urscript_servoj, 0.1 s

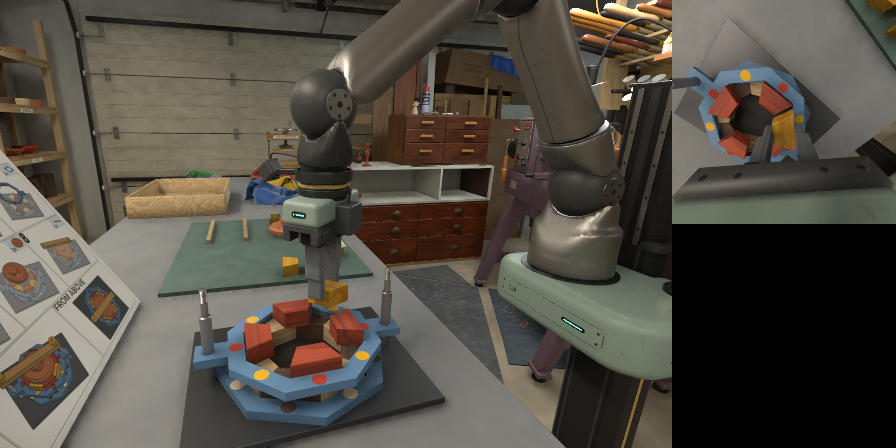R joints -3 29 10 99 -6 53 58, 555 100 93, -1 0 -100, -66 -75 1, 29. Torso joints 520. Base. Camera 646 517 293, -24 -93 -27, -97 24 1
servoj([-0.0607, 0.5108, 0.1750, 1.7192, -0.1101, 0.9274, 1.0073])
rq_move(188)
set_torso([0.520])
set_base([0.000, 0.000, 0.0000])

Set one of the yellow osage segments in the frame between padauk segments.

servoj([-0.0597, 0.5113, 0.1750, 1.7227, -0.1103, 0.9228, 1.0053])
rq_move(213)
